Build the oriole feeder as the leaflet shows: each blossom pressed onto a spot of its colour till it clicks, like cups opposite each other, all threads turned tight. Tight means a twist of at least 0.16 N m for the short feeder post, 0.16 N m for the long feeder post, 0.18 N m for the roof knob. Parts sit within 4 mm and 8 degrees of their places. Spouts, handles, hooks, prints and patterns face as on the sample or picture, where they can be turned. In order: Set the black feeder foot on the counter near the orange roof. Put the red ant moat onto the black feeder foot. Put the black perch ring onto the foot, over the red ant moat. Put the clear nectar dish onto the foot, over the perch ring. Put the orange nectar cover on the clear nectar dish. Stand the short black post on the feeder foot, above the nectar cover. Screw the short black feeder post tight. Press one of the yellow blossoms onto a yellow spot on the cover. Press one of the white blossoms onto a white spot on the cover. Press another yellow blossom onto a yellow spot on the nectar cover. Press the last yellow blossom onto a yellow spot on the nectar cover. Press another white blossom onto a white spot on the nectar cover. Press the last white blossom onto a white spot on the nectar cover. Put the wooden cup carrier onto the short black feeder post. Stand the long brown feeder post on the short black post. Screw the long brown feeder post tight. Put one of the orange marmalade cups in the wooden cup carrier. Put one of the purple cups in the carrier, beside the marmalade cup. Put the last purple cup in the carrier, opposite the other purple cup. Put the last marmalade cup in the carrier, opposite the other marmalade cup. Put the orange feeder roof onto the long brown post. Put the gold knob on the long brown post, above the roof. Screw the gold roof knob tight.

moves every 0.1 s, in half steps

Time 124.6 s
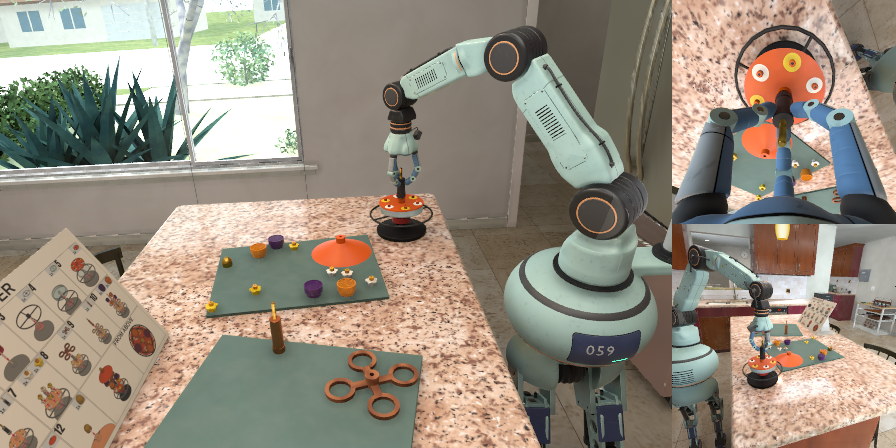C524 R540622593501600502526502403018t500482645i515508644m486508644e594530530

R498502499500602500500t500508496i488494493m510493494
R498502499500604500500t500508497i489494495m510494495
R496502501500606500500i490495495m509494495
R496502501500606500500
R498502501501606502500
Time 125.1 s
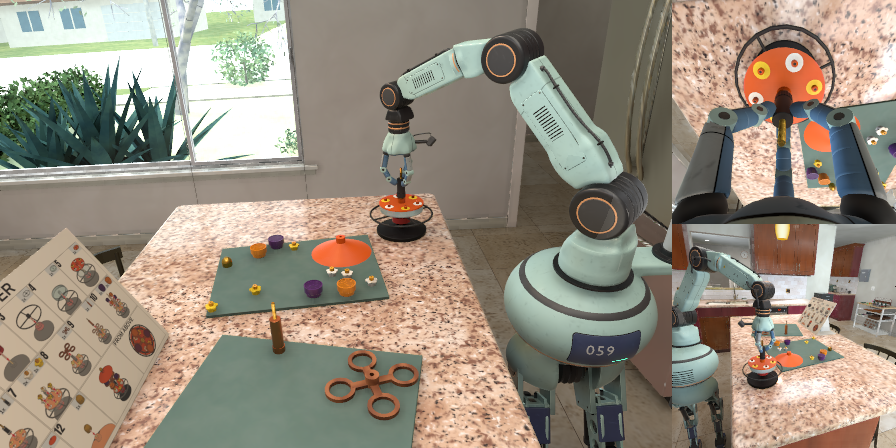C524 R540622593503600501434503425018t500481645i515508645m486507644e592531531

R498502501501606502500m508495496
R498502501498604501500
R499502502498604501500
R499502502501602502500t500508497i491496496
R498502501501604502500
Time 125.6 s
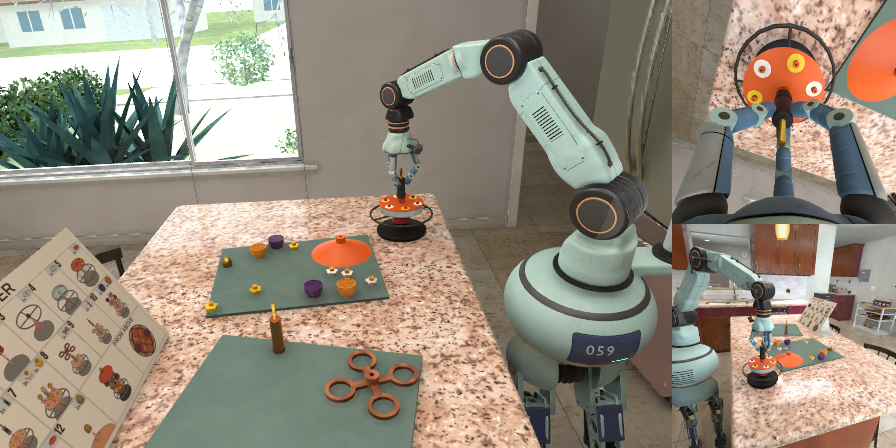C524 R540622594502600499401502513019t500481645i515508645m485507645e592532532

R498502501499604502500
R501502502498604501500
R501502502500604500500
R500502500501604502500
R500502500501604502500
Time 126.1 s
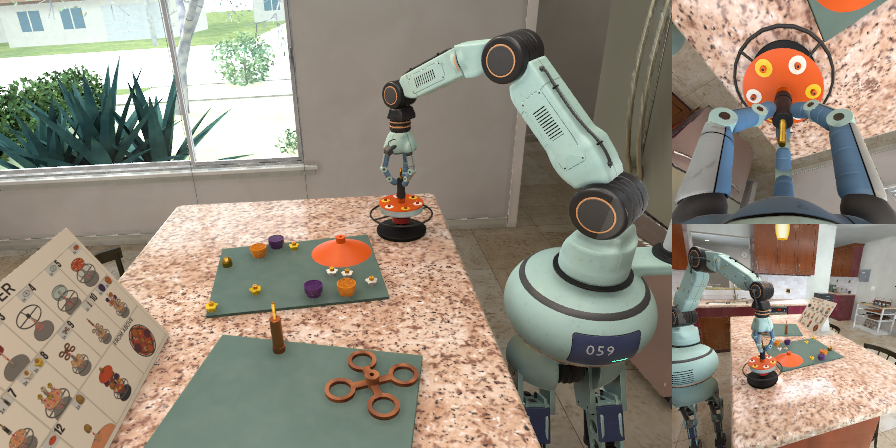C524 R540622594500600498455502589019t500482645i514508645m485508645e593532533

R501502502498604501500
R500502500498604501500
R500502500501604502500
R500502500502604501500
R500502500500604500500i492494495m510495495
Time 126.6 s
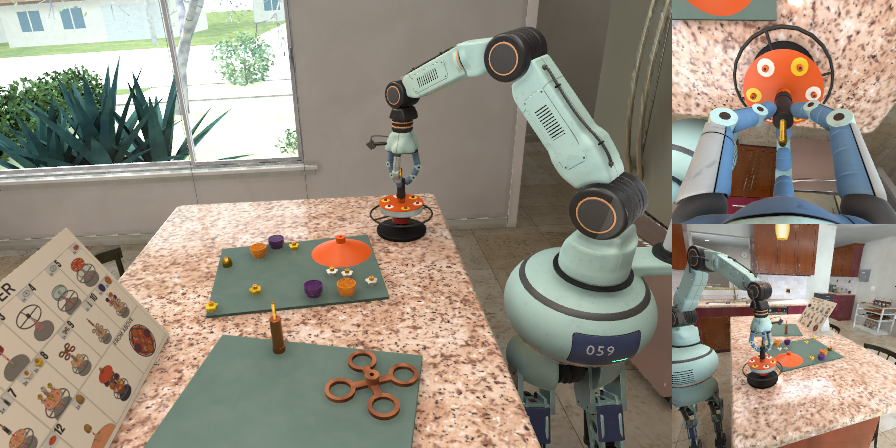C524 R540622594498600499549502587019t500482645i514509645m485508645e594531532

R500502500500604500500
R500502500501604502500
R499502498501604502500
R499502498500604500500
R499502498500604500500
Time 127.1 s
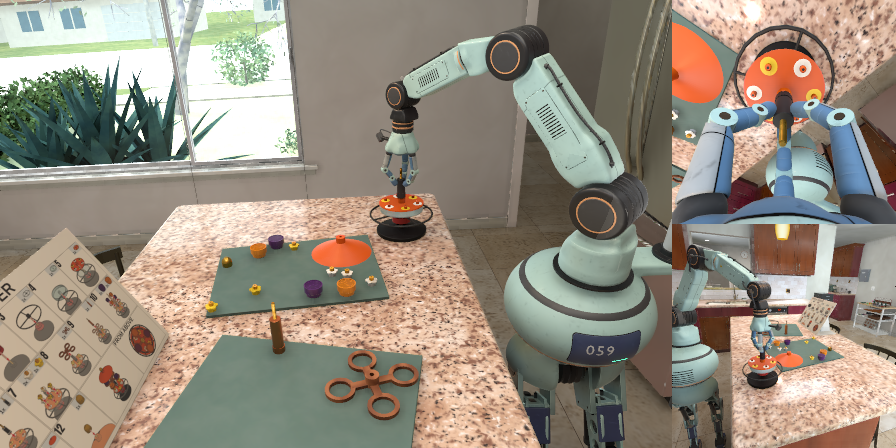C524 R540622593498600501600502508019t500482645i515508645m486508645e595530531

R499502498500604500500
R499502498500604500500
R498502501500598500500i490495495m508494496
R498502501500560500500
R500502500500522500500
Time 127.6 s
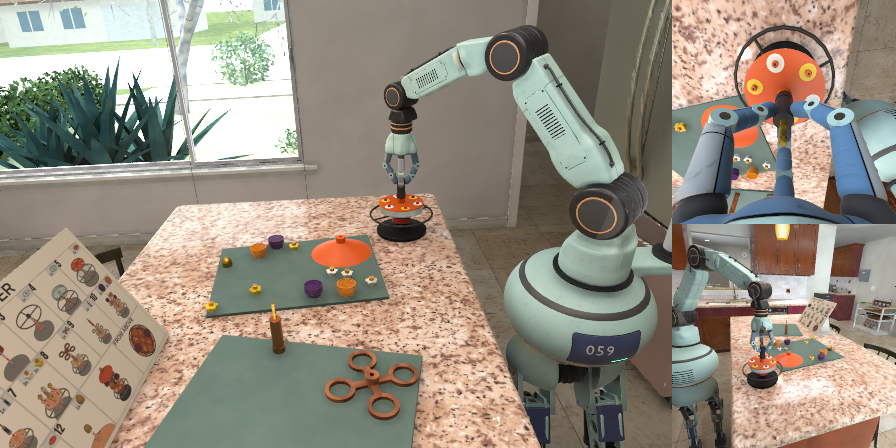C524 R540622593499600503578502437019t500482645i515508645m486508645e594530530

hold
hold
R500502500500498500500t500505498i493496497m506495497
R500502500500496500500t500502499i497499499m502498499
R500502500500492500500t500499500i501501500m499501500
R500502500500484500500t500497500i502501500m498502500
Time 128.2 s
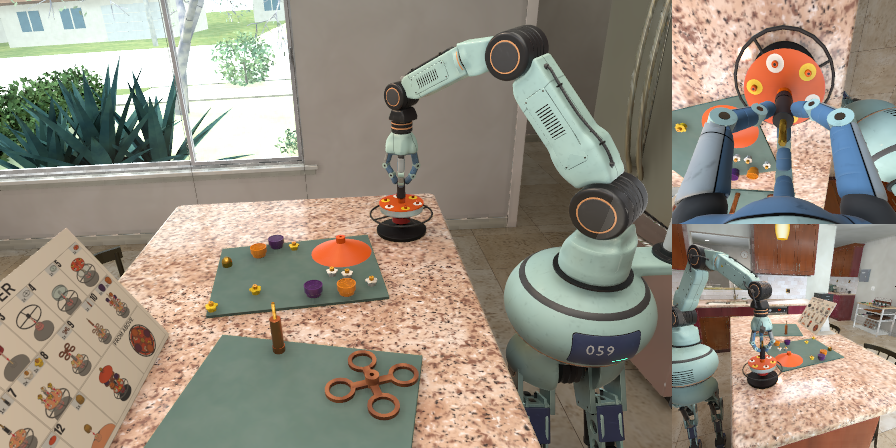C524 R540622593499600503579502439020t500481645i516509645m485509645e594530530

R500502500500450500500t500498500i502501500
R501502502500414500500
R501500502499398498500m499500500
R501500502499398498500m498501500
R499500502500396500500t500498501i502501501m497501501
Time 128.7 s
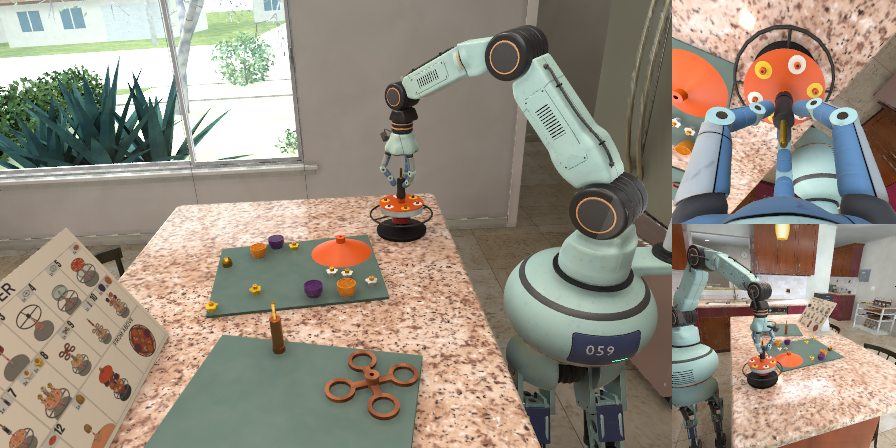C524 R540622593498600501600502508025t500479645i518510645m483510645e594530531

R499498502500394500500i503502501m497502501
R501498502499394498500t500498501m497501501
R500500500499398498500t500498500m498501501
R498500501500398500500t500499500i501501501
R498500501500396500500t500499500
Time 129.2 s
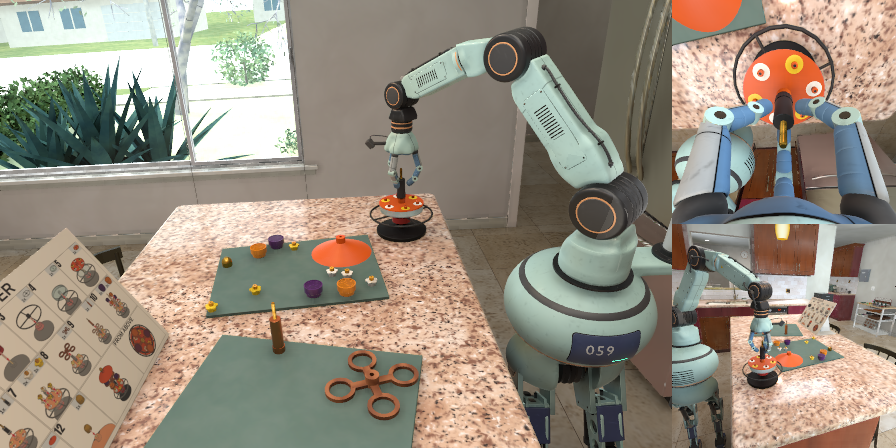C524 R540622594498600499549502587031t500476646i520512646m480512646e594531532

R498500501502396499500
R498500501502396499500
R500500500499396498500
R499500498499394498500
R499500498502396499500
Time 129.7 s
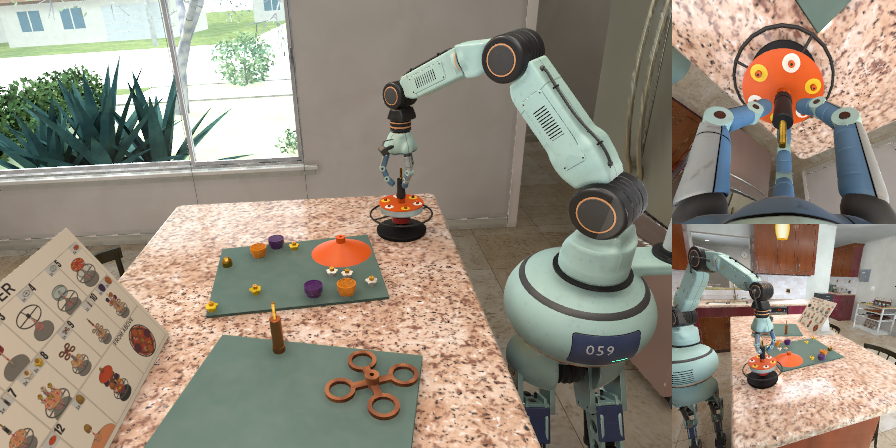C524 R540622594500600498455501589032t500476646i521512647m479512646e593531532

R500498500502396499500
R500498500500396500500
R500500500500396500500
R500500500502396499500
R499500498502396499500
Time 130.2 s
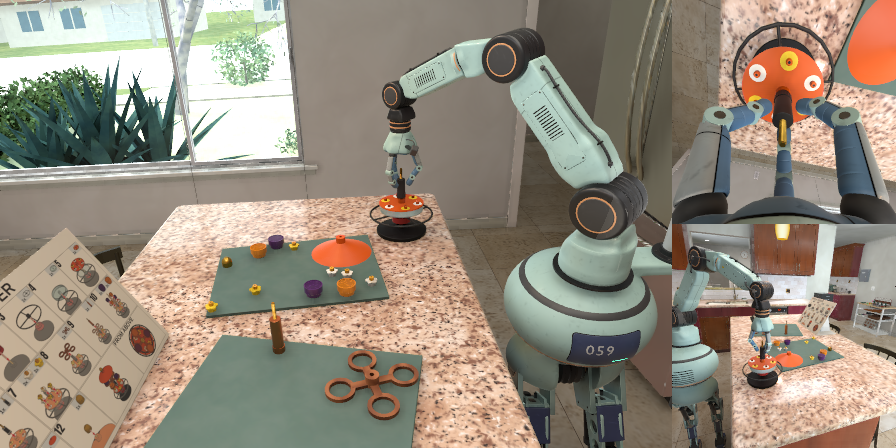C524 R540622594500600500401500511032t500476646i521512647m479512646e593531532

R499500498499396498500
R500500500499396498500
R500500500500398500500
R502500499500396500500
R502500499500398500500
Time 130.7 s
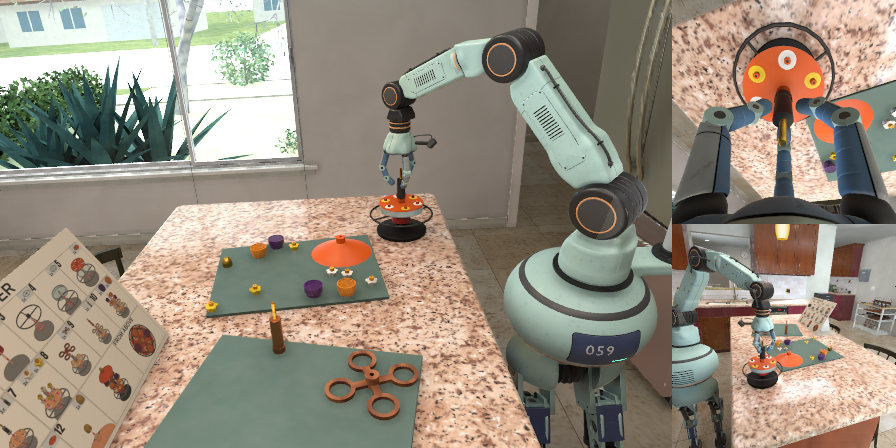C524 R540622593501600500435500424032t500476646i521512647m479512646e593531532

R500500500500396500500
R500498500500396500500
R500498500500394500500
R500500500500396500500
R500500500500402500500
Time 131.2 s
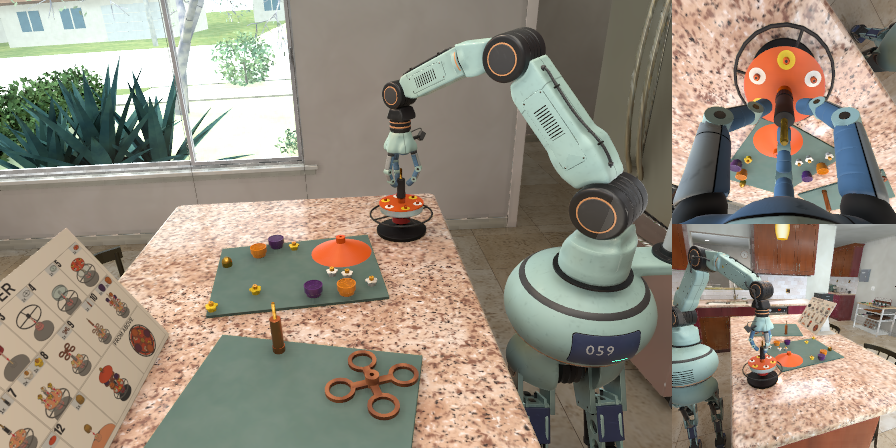C524 R540621593500600500528500404032t500476646i521512647m479512646e593531532

R500500500500440500500
R500500500500480500500
hold
hold
R500500500500502500500t500504500i495497500m504498500
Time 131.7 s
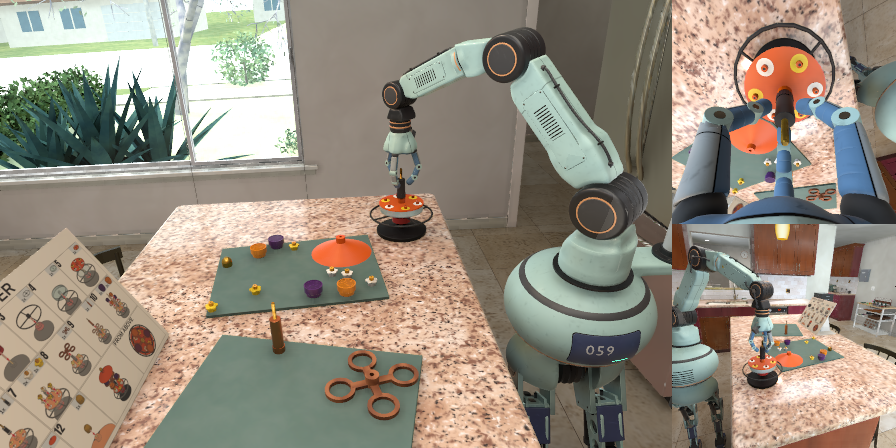C524 R540621593500600500552500415032t500476646i521512647m480512646e593531532

R500500500500504500500
R500500500500506500500t500504500i495497500m504498500
R500500500500516500500t500501500i498499499m501500500
R500500500500550500500t500503499i495497497m504498498
R500500500501584502500t500506497i490495495m508495496
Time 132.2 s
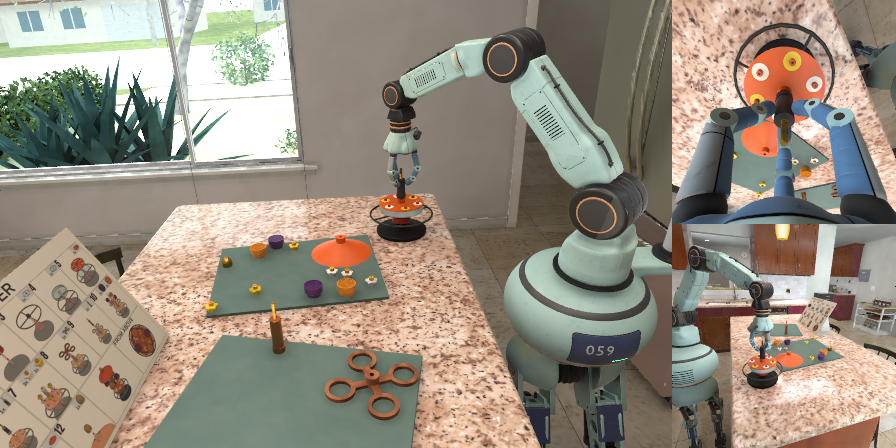C524 R540622593500600500526500404021t500481646i517509646m485509646e593531532

R500500500501600502500t500509496i486493493m512493494
R500500500500604500500
R498500501500604500500
R499500502500604500500
R501500502500606500500
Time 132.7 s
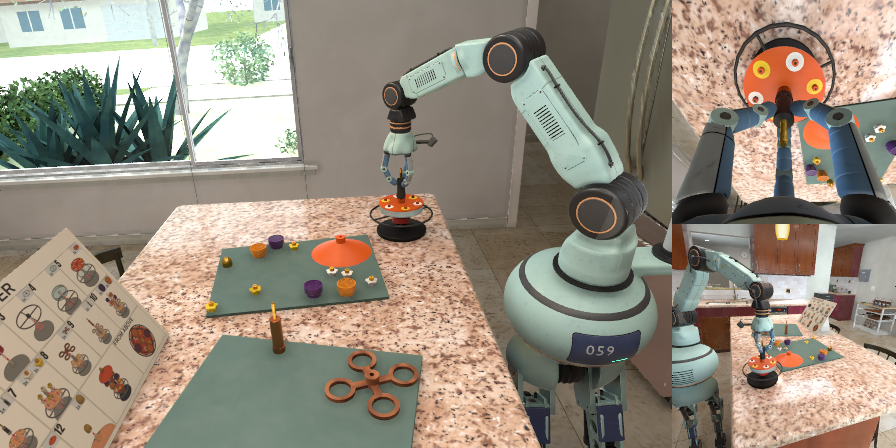C524 R540622593500600500434500424019t500482645i516508646m486509645e593531531

R500500500500606500500m509494495
R500500500499602502500
R500500500499602502500
R500500500500604500500
R500500500500606500500
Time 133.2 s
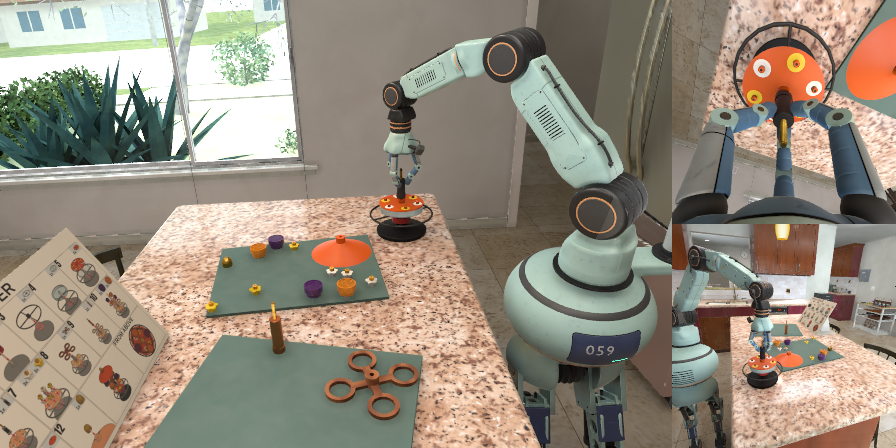C524 R540622594500600500401500513019t500482645i515508646m486508645e593531532

R500500500500604500500
R500500500500604500500
R500500500501604502500
R500500500501604502500
R500500500499604502500
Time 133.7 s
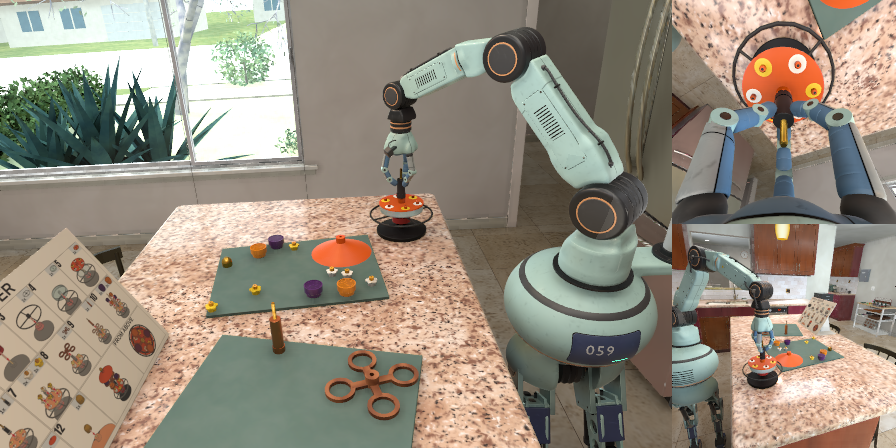C524 R540622594500600500455500589019t500482645i515508646m485508645e593531531

R500500500498604501500
R499500498500604500500
R499500498500604500500
R499500498501604502500
R499500498501604502500
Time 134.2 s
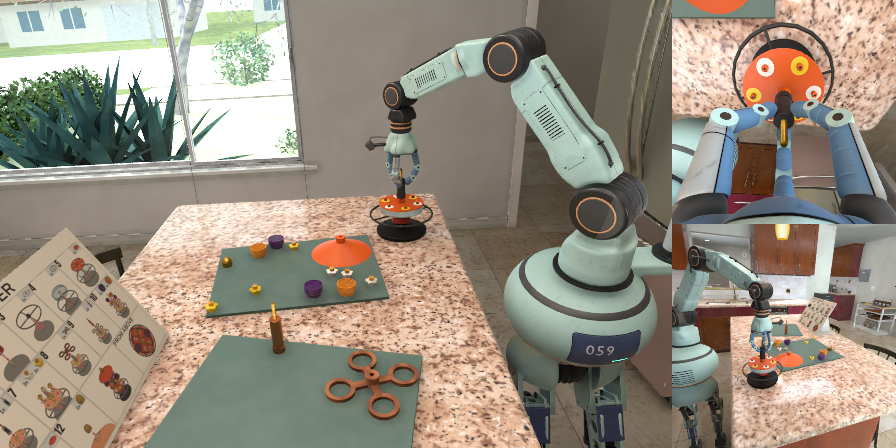C524 R540622593500600500550500587019t500482645i515508646m485509645e594531532

R499500498500604500500m511495495
R498500501500604500500
R498500501500604500500
R499500498501604502500
R498500499501606502500
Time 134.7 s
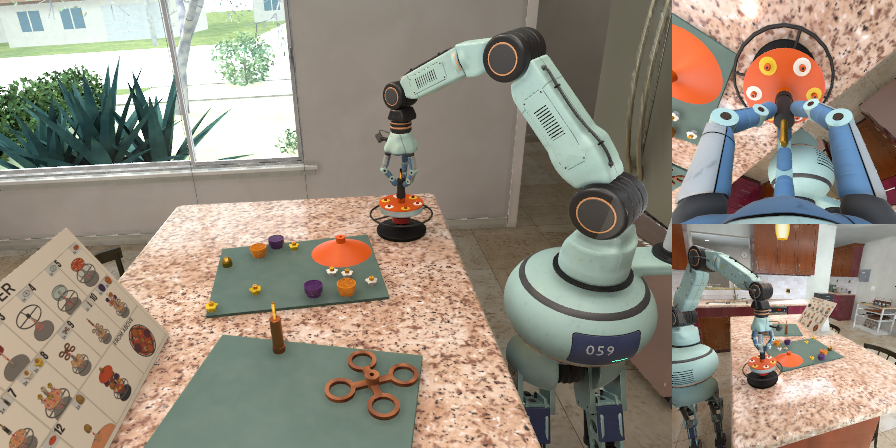C524 R540622593500600500600500506019t500482645i516508646m486509645e594531531

R498500501500604500500
R498500501500604500500
R498500501500596500500
R500500500500560500500
hold
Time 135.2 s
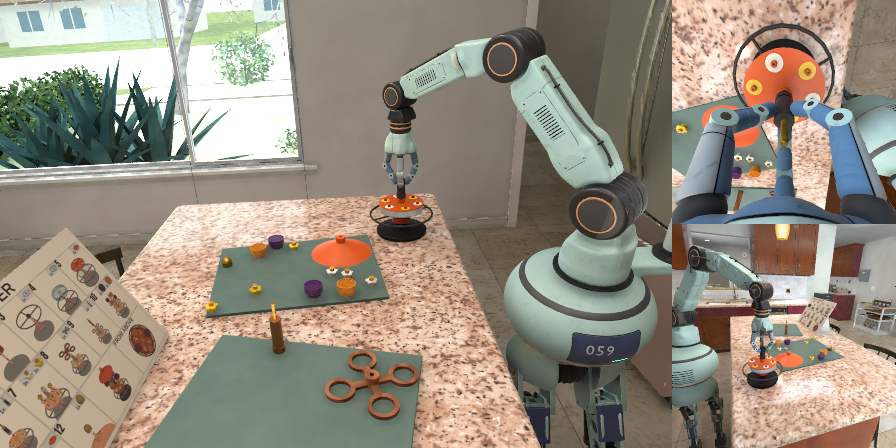C524 R540622593500600500576500436019t500482645i516508646m486509645e593531532

Rt500505498i490495495m508495496
R498500501500500500500t500503499i492496496m506496497
hold
Rt500503499i493497497m504497498
R500500500500498500500t500501499i497499499m502499499
R500500500500496500500t500499500i501500500m499500500
R500500500500494500500t500497500i503501500m497501500
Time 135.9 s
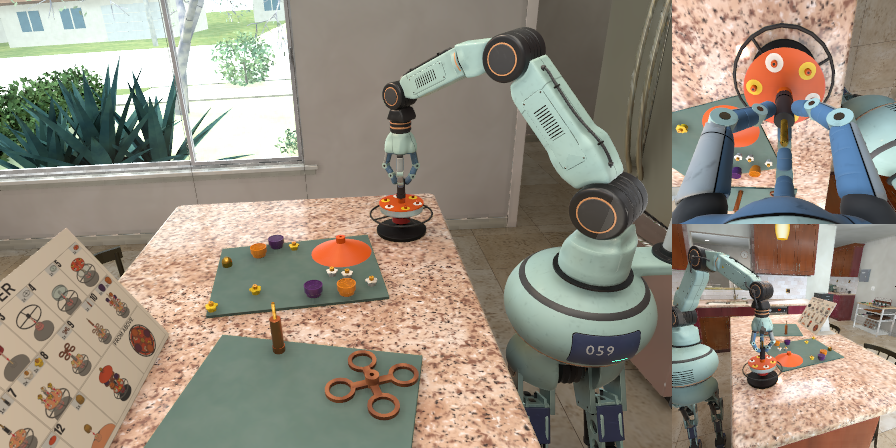C524 R540622593500600500578500437022t500481646i517509646m485510646e593531532

R500500500500484500500t500497500i503501500m497502500
R500500500500450500500i502501500
R500500500500416500500i502502500m498501500
R500500500500400500500t500498501m498501501
R500500500500396500500i501502500m498501501
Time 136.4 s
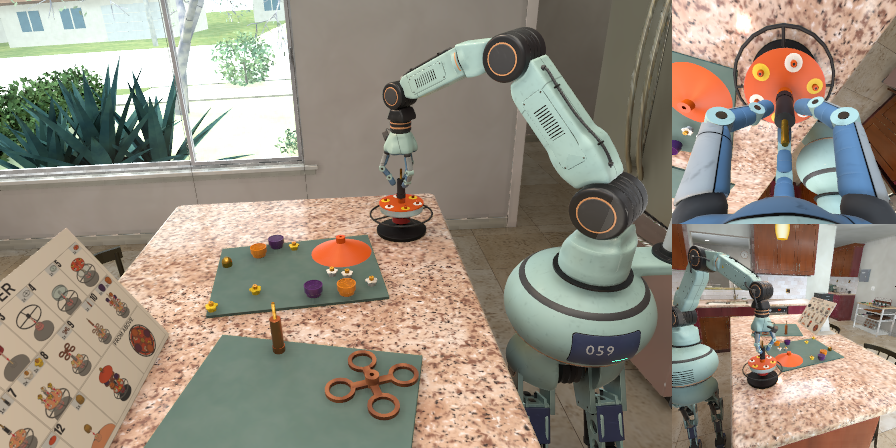C524 R540622593500600500600500497029t500478646i520511646m481512646e593531531

R500500500500394500500t500498501m498501501
R500500500500396500500i501501500
R501500502500396500500t500499500
R501500502500398500500m499500500
R500500500500394500500
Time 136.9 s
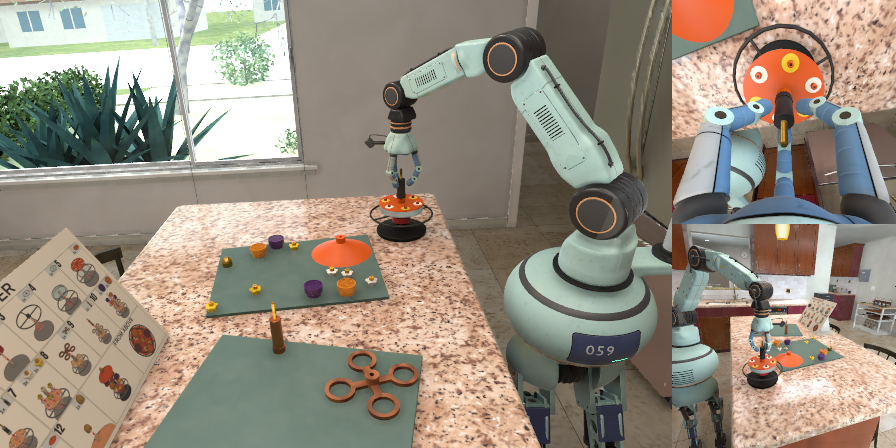C524 R540622593500600500559500581032t500476647i521512646m480512646e593531532

R500500500502396499500
R500500500502396499500
R500500500499396498500
R500500500499394498500
R500500500500394500500
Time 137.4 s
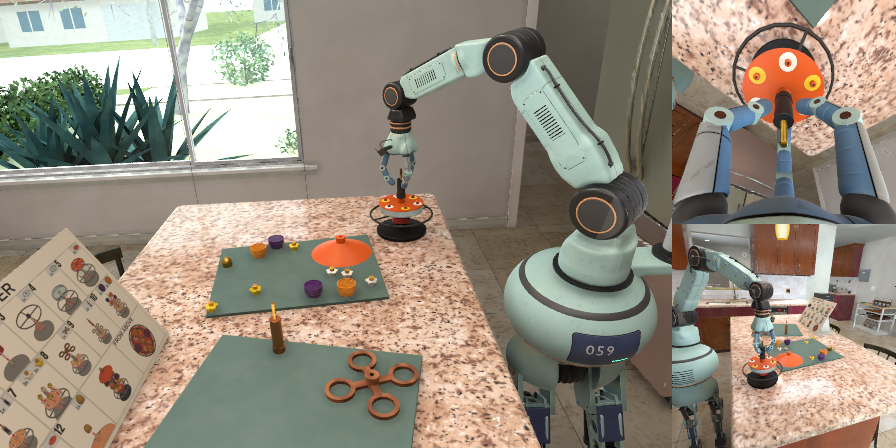C524 R540622593500600500464500593032t500476646i521512646m479512646e593531532

R500500500500398500500
R500500500500396500500
R500500500499396498500
R500500500501398498500
R500500500502396499500
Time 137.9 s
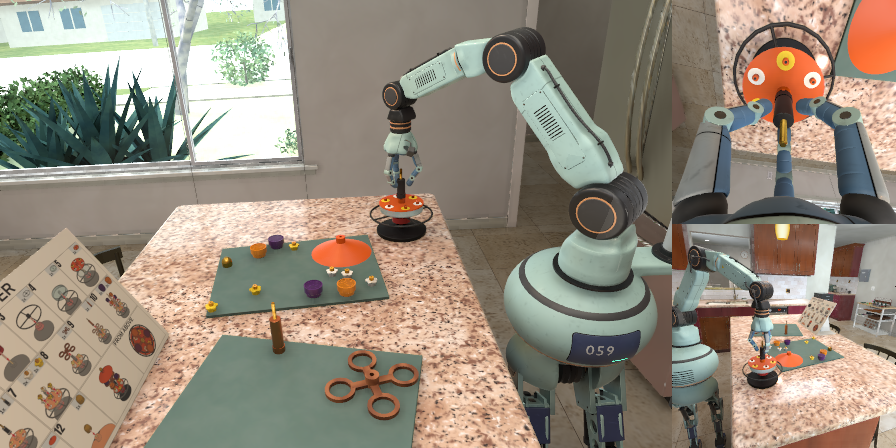C524 R540622593500600500403500523032t500476646i521512646m479512646e593531532

R500500500500396500500
R500500500500396500500
R500500500500396500500
R500500500499394498500
R500500500501394498500
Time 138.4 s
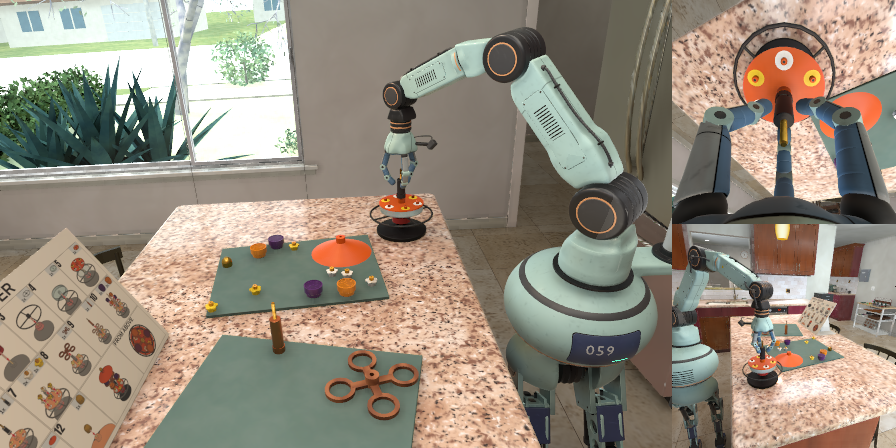C524 R540622594500600500427500431032t500476646i521512646m479512646e593531532

R500500500500396500500
R500500500500396500500
R500500500500398500500
R500500500500394500500
R500500500502396499500
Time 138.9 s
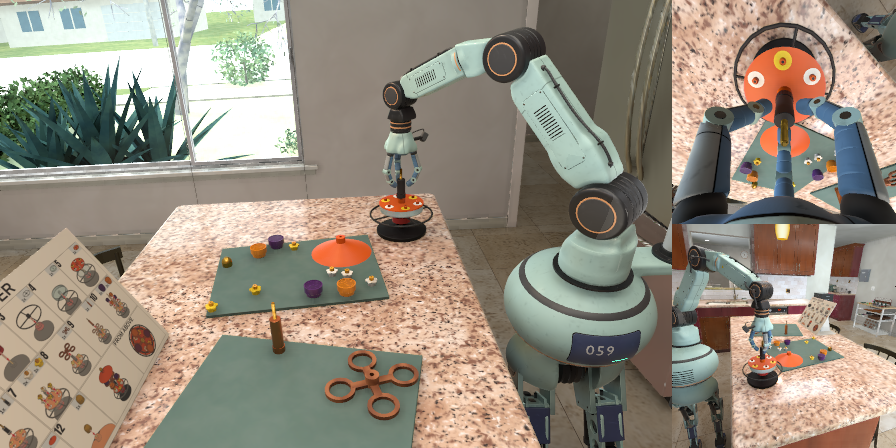C524 R540622594500600500517500401032t500476646i521512646m479512646e593531532

R500500500502404499500
R500500500500438500500
R500500500500478500500
hold
R500500500500500500500
hold
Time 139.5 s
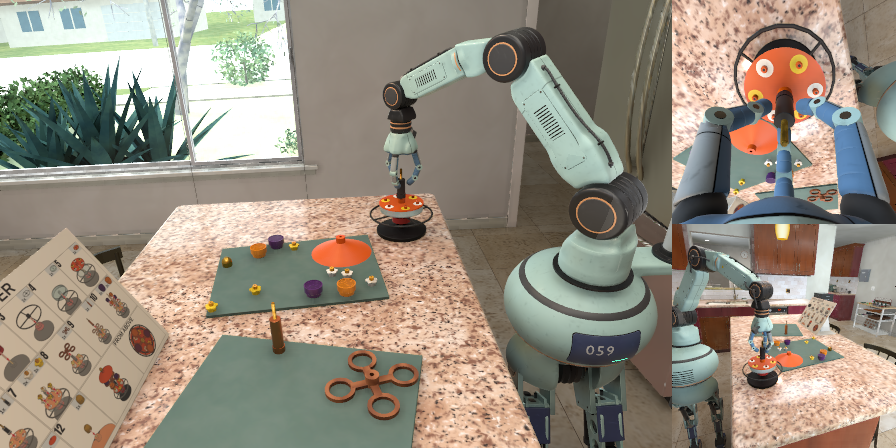C524 R540622593500600500551500414032t500476646i521512646m479512646e593531531

Rt500505500i496498500m504497500
R500500500500502500500
R500500500500504500500t500505500m504498500
R500500500500506500500t500503500i496498500m503498500
R500500500500516500500t500503499i496498499m504498499
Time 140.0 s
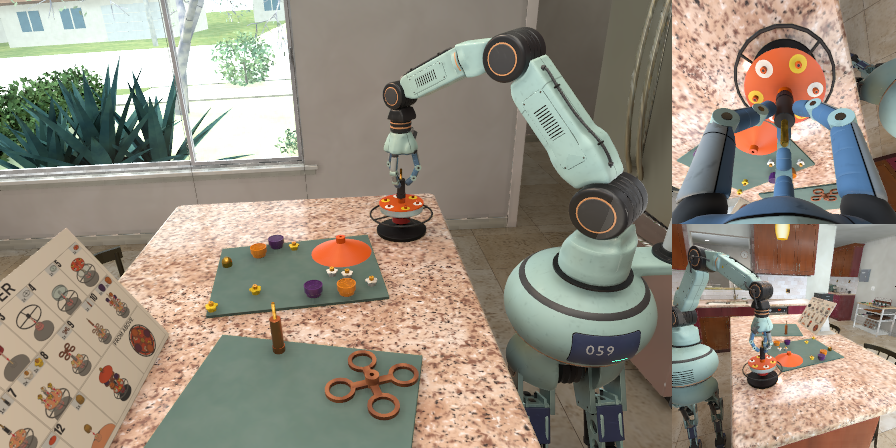C524 R540622594500600500548500412022t500482647i517510647m484509647e593531532

R500500500500550500500t500507497i492495496m509495496
R500500500500584500500t500510495i487493493m513492493
R500500500500600500500
R500500500500604500500m511493494
R500500500500606500500
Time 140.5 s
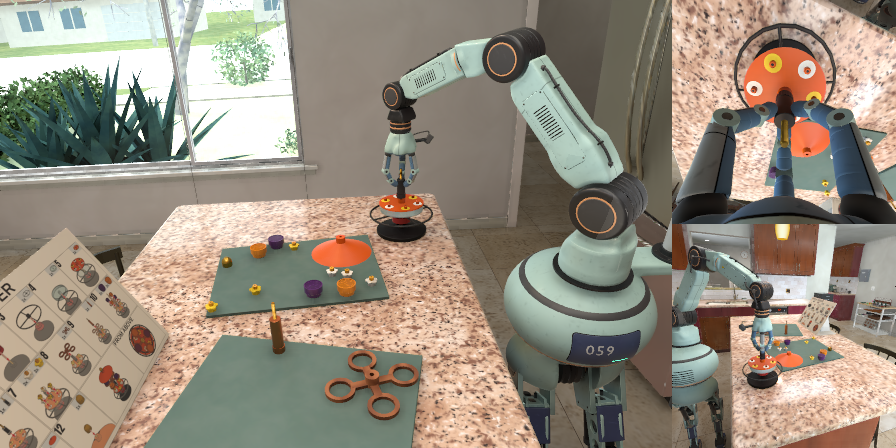C524 R540622594500600500468500405018t500483646i516509646m486509646e593531532

R499500498501606502500
R499500498501604502500
R500500500498604501500
R500500500498604501500
R499500498500604500500
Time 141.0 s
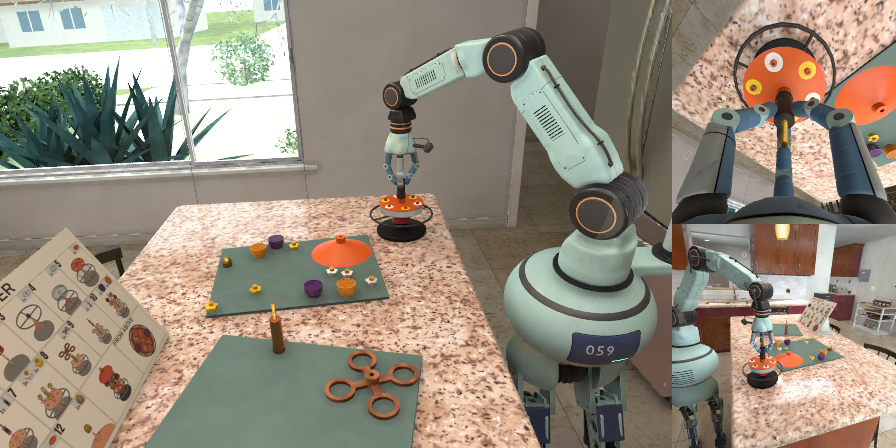C524 R540622594500600500403500474018t500483646i516508646m485508646e593531532

R499500498500602500500
R498500501501604502500
R498500501501604502500
R498500499499604502500
R498500501498604501500
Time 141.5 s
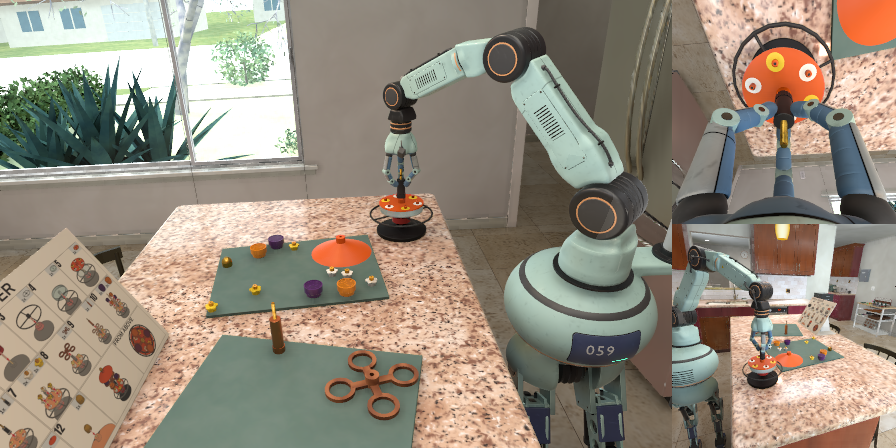C524 R540622593500600500425500566018t500483646i515508645m485508646e593531532

R498500501500604500500
R498500499500604500500
R500500500501606502500
R498500501501606502500
R498500501500604500500
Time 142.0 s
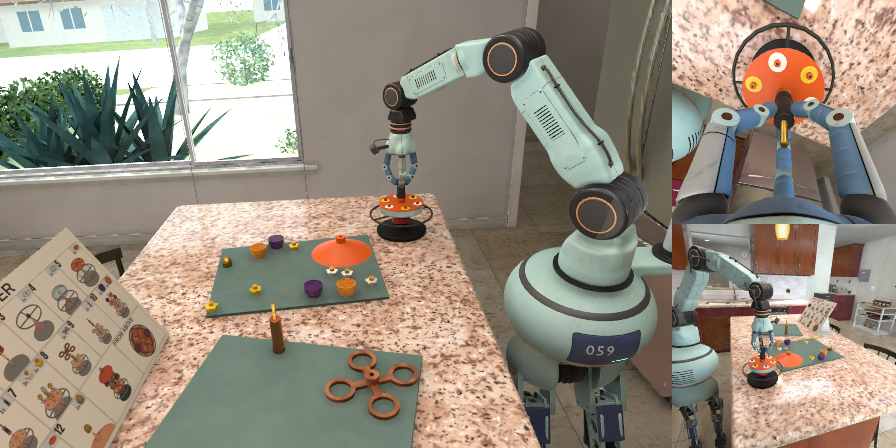C524 R540622593500600500513500599018t500483646i515509645m485508646e593531532

R498500501500604500500
R498500501501604502500
R498500501501606502500
R498500501501604502500m512493493
R498500501500604500500
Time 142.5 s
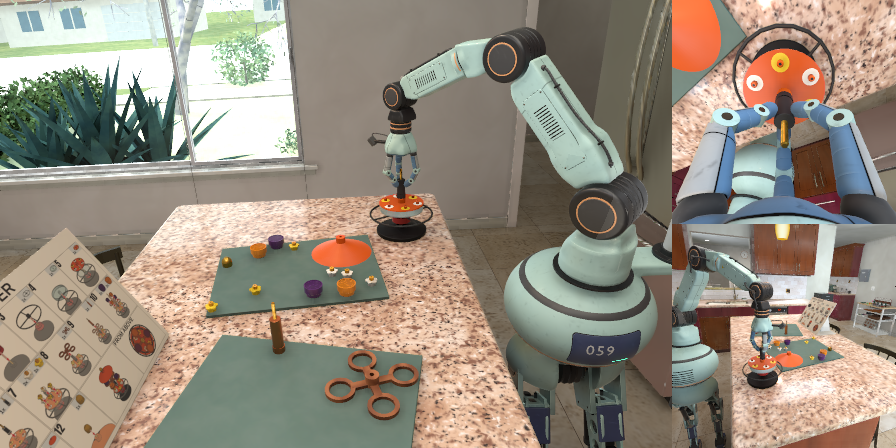C524 R540622593500600500590500544018t500483646i515509645m485508646e593531532

R500500500500604500500
R500500500500604500500
R500500500501604502500
R500500500501604502500
R500500500500598500500
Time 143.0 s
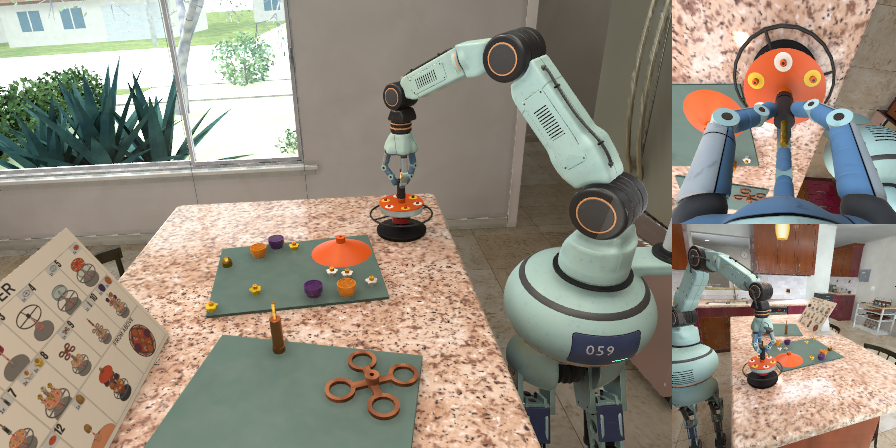C524 R540622593500600500586500450018t500483646i515509645m485508645e593531532

R498500501500560500500
R500500500500520500500
hold
R500500500500500500500
Rt500506498i493496497m507495497
R500500500500498500500t500502499i497499499m502498499
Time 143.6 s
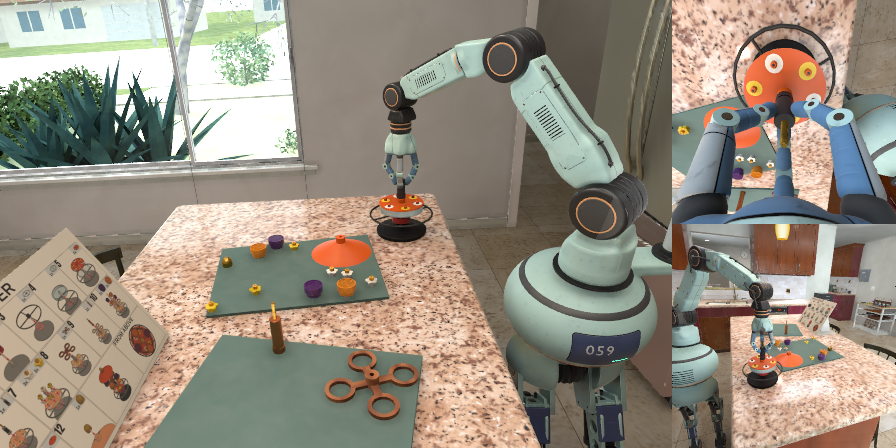C524 R540622593500600500576500435019t500483646i516509646m485508646e593531532

R500500500500496500500t500499500i501501500m499501500
R500500500500494500500t500497500i503502500m497502500
R500500500500484500500t500496500i503502500m497502500
R500500500500450500500
R500500500500416500500t500498500i502501500m498501500
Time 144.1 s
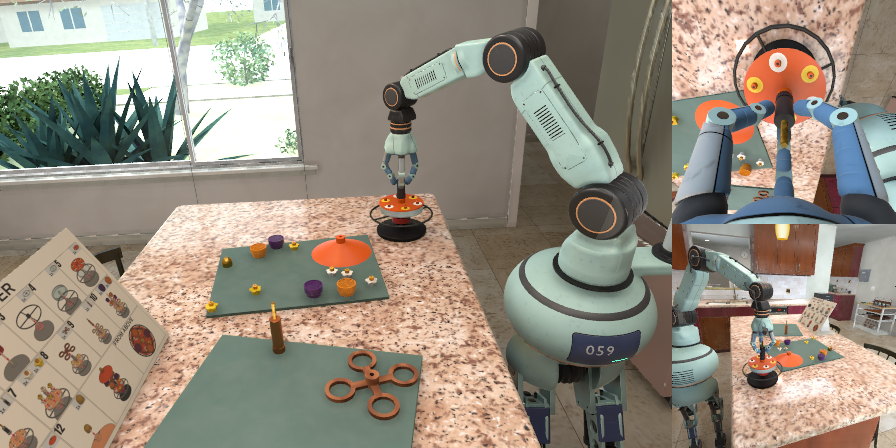C524 R540622593500600500587500451027t500479646i519511646m482510646e593531532

R500500500500400500500t500498500m498501500
R500500500499398498500
R500500500501396498500t500498501i501501501m498501501
R500500500500396500500
R500500500500394500500
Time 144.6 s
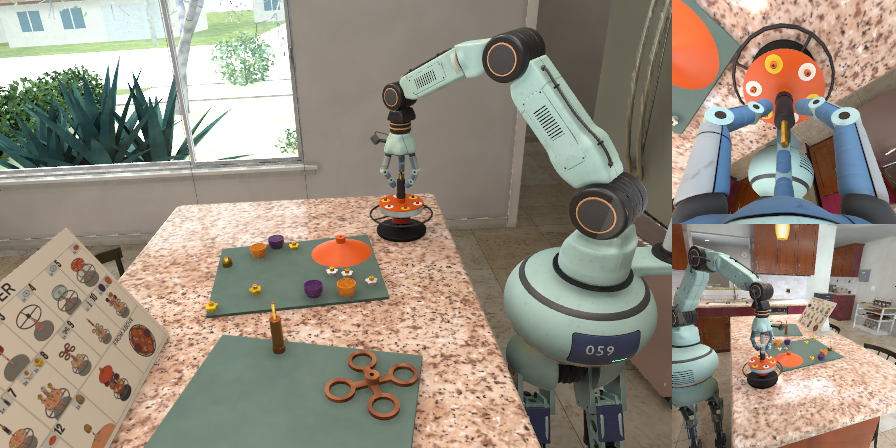C524 R540622593500600500590500543032t500476647i521512647m479512647e593531532

R500500500500394500500
R500500500500396500500
R500500500500396500500
R500500500500396500500
R500500500500396500500
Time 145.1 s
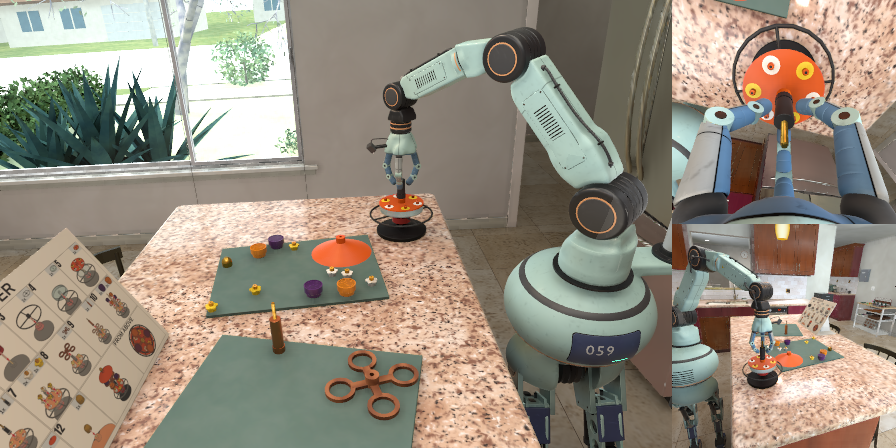C524 R540622593500600500514500599032t500476647i521512647m479512647e593531532

R500500500501394498500
R500500500501394498500
R500500500500398500500
R500500500500396500500
R500500500500396500500
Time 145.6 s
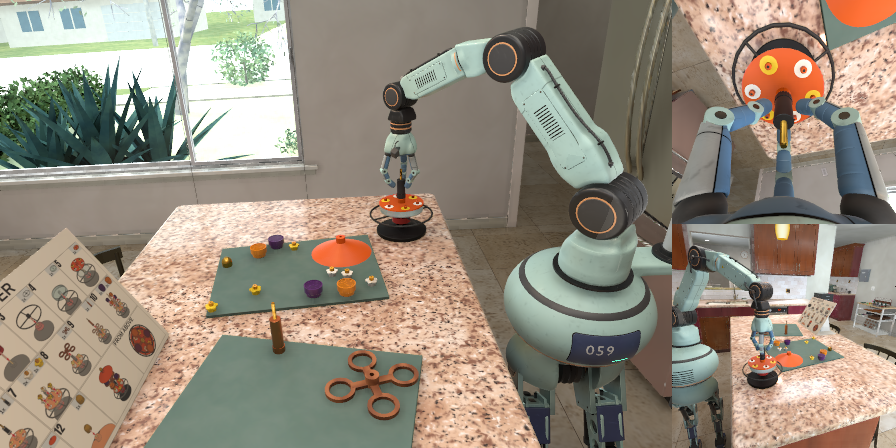C524 R540622593500600500425500566032t500476647i521512647m479512647e593531531

R500500500499396498500
R501500502499396498500
R498500501500396500500
R500500500500398500500
R500500500502396499500
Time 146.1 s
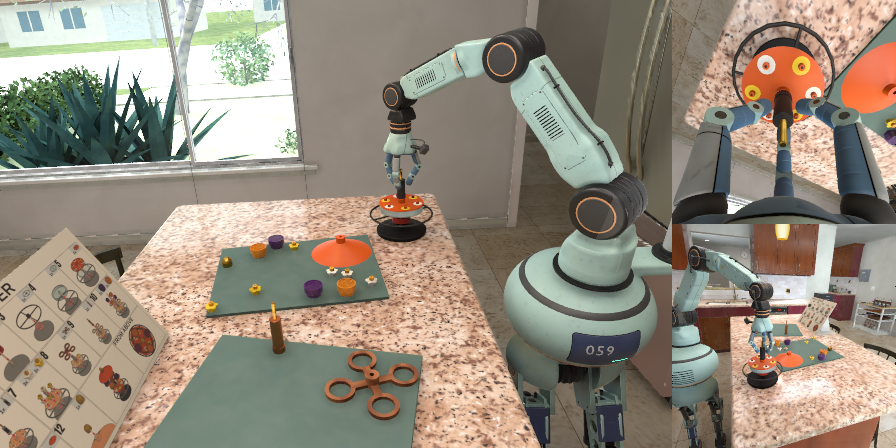C524 R540622593500600500403500474032t500476647i521512647m479512647e593531532

R500500500502394499500
R500500500499396498500
R500500500499396498500
R500500500500396500500
R500500500500398500500
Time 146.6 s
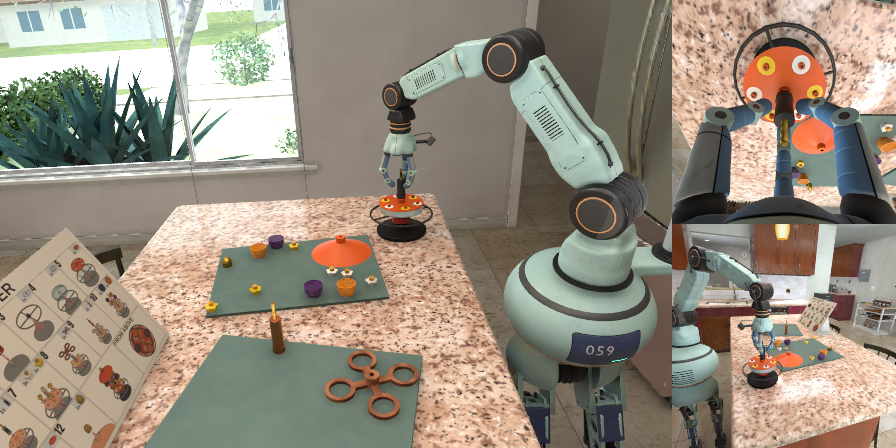C524 R540622594500600500468500405032t500476647i521512647m479512647e593531532

R502500499502396499500
R500500500502396499500
R500500500500402500500
R500500500500438500500
R500500500500478500500
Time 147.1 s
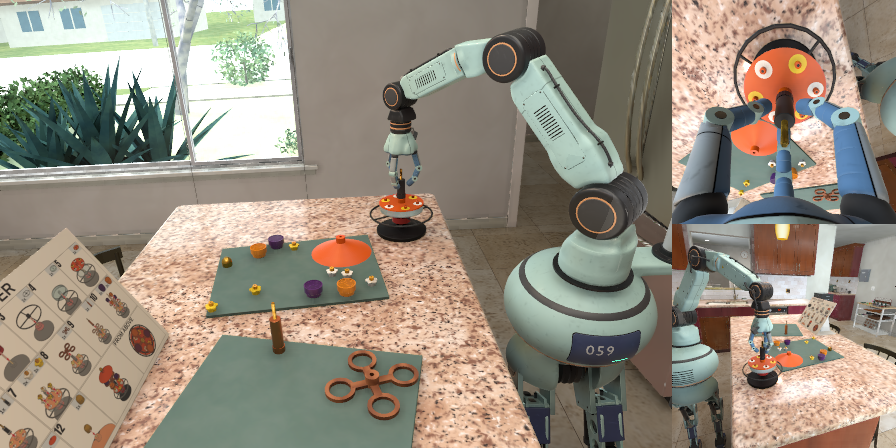C524 R540622594500600500550500413032t500476647i521512647m479512647e593531532

hold
hold
R500500500500504500500t500506500i495497500m505497500
R500500500500506500500
R500500500500506500500t500506500i495497500m505497500
